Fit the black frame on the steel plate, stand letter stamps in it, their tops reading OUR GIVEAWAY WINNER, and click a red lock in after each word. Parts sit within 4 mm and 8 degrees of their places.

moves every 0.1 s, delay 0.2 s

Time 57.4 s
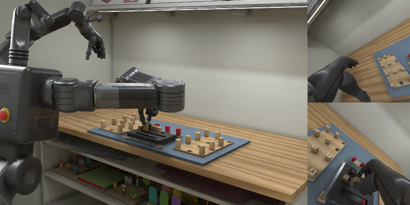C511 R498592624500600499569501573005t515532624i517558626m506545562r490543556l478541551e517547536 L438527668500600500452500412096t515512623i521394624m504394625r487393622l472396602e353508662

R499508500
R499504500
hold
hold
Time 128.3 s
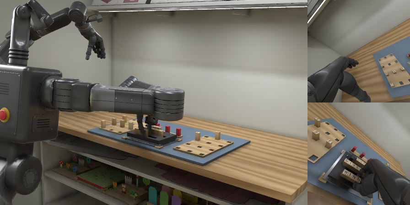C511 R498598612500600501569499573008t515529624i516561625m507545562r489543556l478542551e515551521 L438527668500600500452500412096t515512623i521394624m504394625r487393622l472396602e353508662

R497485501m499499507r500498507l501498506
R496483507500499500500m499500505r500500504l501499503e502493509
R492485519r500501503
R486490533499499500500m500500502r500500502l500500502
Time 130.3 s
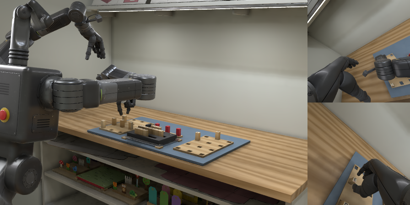C511 R470595683500600499565500576016t515525624i515569626m506544574r490540566l479539560e495549595 L437527669500600500452500412096t515512623i521394624m504394625r487393622l472396602e354508662

hold
hold
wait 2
R500499499
hold
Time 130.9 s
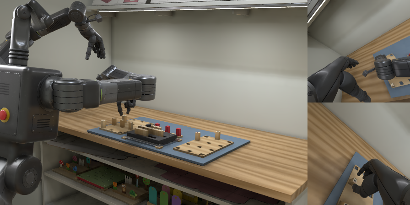C511 R471595683500600500565500576016t515525624i515569626m506544574r490540566l479539560e495550595 L438527668500600500452500412096t515512623i521394624m504394625r487393622l472396602e354508662

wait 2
R500505500t500504501i500494500
R500511500
R499512499t500505500i500494500
R499507499t500506500i501494500
Rt500506500i501494500
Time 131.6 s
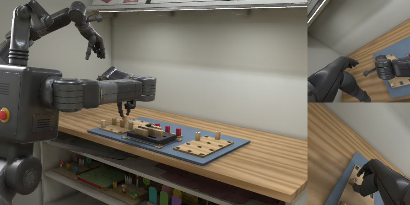C511 R471597684500600500564500576011t515528625i515564626m506544574r490540566l479539560e495551595 L438527668500600500452500412096t515512623i521394624m504394625r487393622l472396602e354508662

R500498499t500505500i501494500
R499492499t500503499i500496499
R499485499t501508497i501492497m500500498r500500498l500500498
R499475499t501512496i502488495m500500497r500500497
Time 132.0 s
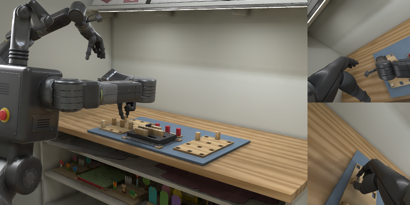C511 R471599684500600500564500576005t515532625i516560626m506544575r490540566l479539560e495552595 L438527668500600500452500412096t515512623i521394624m504394625r487393622l472396602e354508662

R501469495m500500497r500500497l501500497e502483498
R507470481m500500497r500500497e512483487
R514476466500501500500t501512496m500500497r500500497l501501498
R519487455m500500497r500500497l500500498
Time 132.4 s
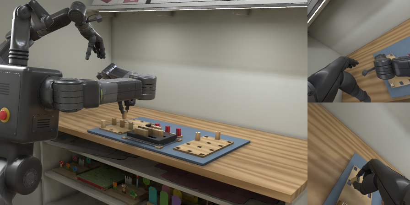C511 R471591683500600500564500576004t515532625i516558625m506544572r490540563l479539557e495548595 L438527668500600500452500412096t515512623i521394624m504394625r487393622l472396602e354508662

R521494451
R521499449m500500497r500501497l500500498
R520500450e524501453
R520500450m500500497r500501498l500501498e521500451
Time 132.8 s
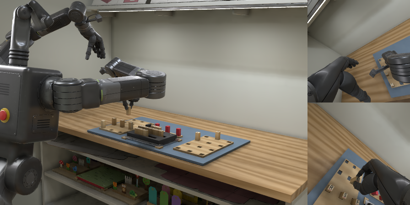C511 R478585667500600500565500576004t515533624i516558625m506544569r490540560l479539555e505545582 L438526668500600500452500412096t515512623i521394624m504394625r487393622l472396602e354508662

R520499449e518500449
R520499449m500500497r500501498l500501498
R520499450
R520500451
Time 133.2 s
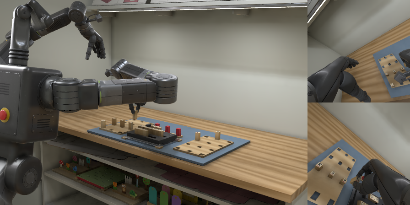C511 R486585646500600501565500576004t515533624i516558625m507544565r490541557l478540552e514546562 L438527668500600500452500412096t515512623i521394624m504394625r487393622l472396602e354508662

R519499451m500501499r500502499l500501500
R519499452
R518499454
R515499461
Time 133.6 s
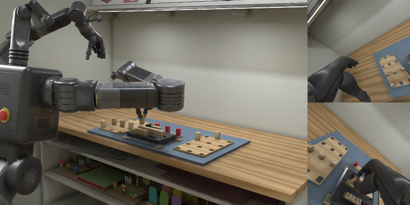C511 R495585626500600500565500576004t515533624i516558625m507545563r490542556l478541551e517547539 L438527668500600500452500412096t515512623i521394624m504394625r487393622l472396602e354508662

R511499470
R506499483499501500500
R502499494
hold
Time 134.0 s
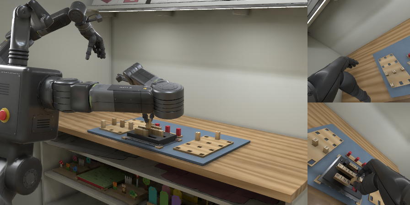C511 R501585610500600500565500576004t515533624i516558625m507545563r490544555l478542551e515548518 L438526668500600500452500412096t515512623i521394624m504394625r487393622l472396602e353508662

hold
hold
hold
hold
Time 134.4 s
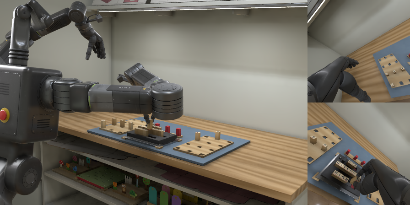C511 R502585608500600500566500575004t515533624i516558625m507545563r490544555l478542551e514548516 L438527668500600500452500412096t515512623i521394624m504394625r487393622l472396602e353508662

R498498500
hold
R498498500
hold
hold
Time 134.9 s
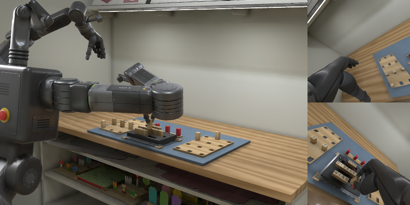C511 R502585608500600500566500575004t515533624i516558625m507545563r490544555l478542551e514548517 L438527668500600500452500412096t515512623i521394624m504394625r487393622l472396602e353508662

R498507499502502498500
R498515499502504496500
R498519499
R497518501
R497516501
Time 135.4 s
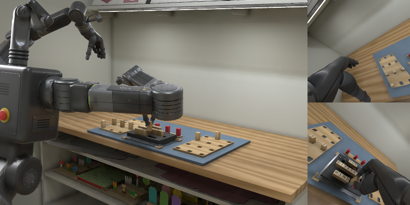C511 R502588608502600501568497573004t515533624i516558625m507545563r490544555l478542551e514548516 L438527668500600500452500412096t515512623i521394624m504394625r487393622l472396602e354508662

R497514501
R498511500
R498508500
hold
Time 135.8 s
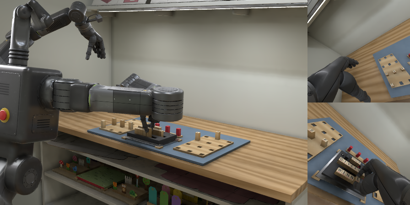C511 R501596609503600501568497573004t515533624i516558625m507545563r490544555l478542551e514550517 L438527668500600500452500412096t515512623i521394624m504394625r487393622l472396602e354508662

hold
Rt502511497
hold
hold
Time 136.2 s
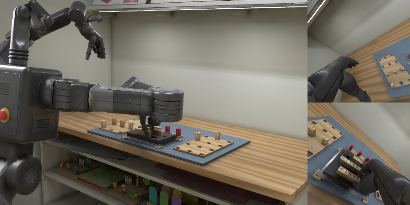C511 R501598609503600501568497573004t515533624i516558625m507545563r490544555l478542551e514550517 L438527668500600500452500412096t515512623i521394624m504394625r487393622l472396602e354508662

Rt501506498i501495498
Rt499500500i500500501
R499498500t500499500i500501500
Rt500498500i500501500
R499498499t500498500i499502499
R498497499t500498500i499503500
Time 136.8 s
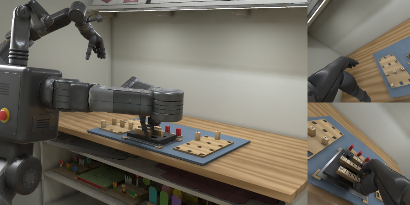C511 R501598609503600501568497573007t515531624i516560626m507545563r490544555l478542551e514550517 L438527668500600500452500412096t515512623i521394624m504394625r487393622l472396602e354508662

R498492499t500495500i499507500m500498503r500498504l501498502
R497487500i500506500m500499503l500499503
R495483503m500499507r500498506l501498505
R492483509m500501505l500500504e504494514
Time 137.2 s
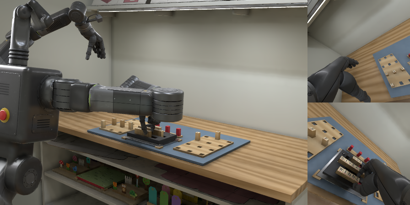C511 R501596609503600501568497573013t515527624i515565626m507544564r490542558l478541552e514550517 L438527668500600500452500412096t515512623i521394624m504394625r487393622l472396602e354508662

R484488522500499500500m500500503l500500502
R476494534500499501500m500500502r500500502l500500502
R470499542m500500502r500500502
R469500544
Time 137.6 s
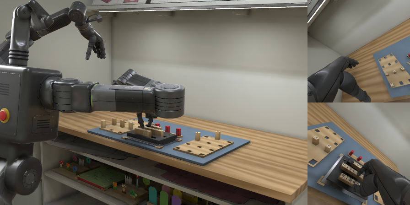C511 R497591615503600501568497573016t515525624i515568625m507544570r490541562l478540557e516548524 L438526668500600500452500412096t515512623i521394624m504394625r487393622l472396602e354508662

R468500545500499500500m499500502r500500502l501500501
R468500545m499500502e491498561
R467500546500499500500m500500502
R468499545500499500500m500500502r500499501l500499501
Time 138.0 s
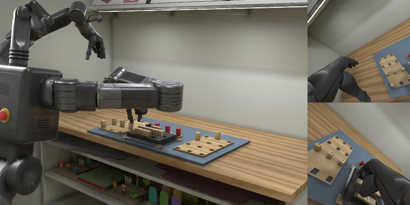C511 R484591633502600501567498574016t515525624i515568625m506544572r490541565l479540558e517549549 L438527668500600500452500412096t515512623i521394624m504394625r487393622l472396602e354508662

R467500545500499501500
R467501545500499501500
R467501545e473498547
R469501543501499500500
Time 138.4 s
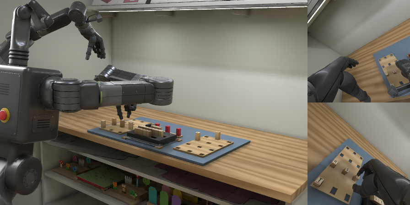C511 R472592652501600500566499575016t515525624i515568625m506544574r490540566l479539560e510549573 L438527668500600500452500412096t515512623i521394624m504394625r487393622l472396602e354508662

R475504534501499500500
R483508523500499501500
R492506512
hold
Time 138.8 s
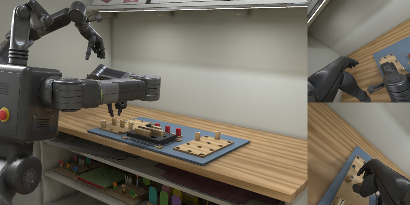C511 R460594668500600500565500576016t515525624i515568625m506544574r490540566l479539560e499549590 L437527668500600500452500412096t515512623i521394624m504394625r487393622l472396602e354508662

hold
hold
hold
hold
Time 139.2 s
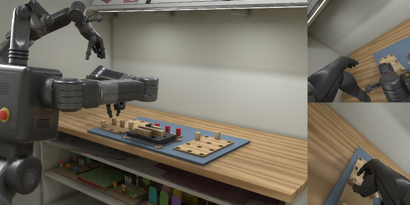C511 R459595670500600500565500576016t515525624i515568625m506544574r490540566l479539560e497550593 L438527668500600500452500412096t515512623i521394624m504394625r487393622l472396602e353508662

hold
R500499499
hold
R500499499
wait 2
R500506499t501505500i500495500
R500512499
R499512499t500504500i500495500
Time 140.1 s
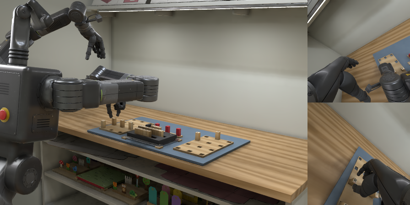C511 R459595670500600500565500576016t515525624i515568625m506544574r490540566l479539560e497550593 L438527668500600500452500412096t515512623i521394624m504394625r487393622l472396602e353508662

R499506500t500504500i500494500
Ri500495500
R499499499t500504500i501494500
R499492499t500501499i500497499
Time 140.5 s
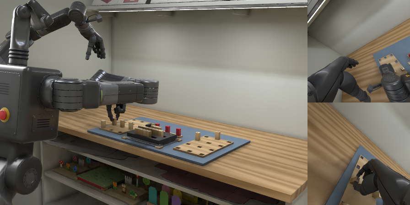C511 R459599670500600500565500576006t515531624i516561626m506544574r490540566l479539560e497553593 L438527668500600500452500412096t515512623i521394624m504394625r487393622l472396602e353508662

R500483499t500505498i501494497m500500499r500501499l500500499
R501472498t501510497i502490496m500500497r500500497l501500497e501484500
R504466494t501512497i502490497e504480496
R513470480m500500497r500500497l501501497
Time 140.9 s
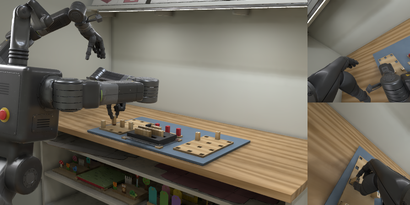C511 R459595670500600500565500576005t515531624i516558625m506544574r490540565l479539559e497552593 L438527668500600500452500412096t515512623i521394624m504394625r487393622l472396602e353508662

R525479464m500500497r500500497l501500497
R532490454m500500497l500500498
R534496451m500500497r500500497l500500498
R534500451e527501445
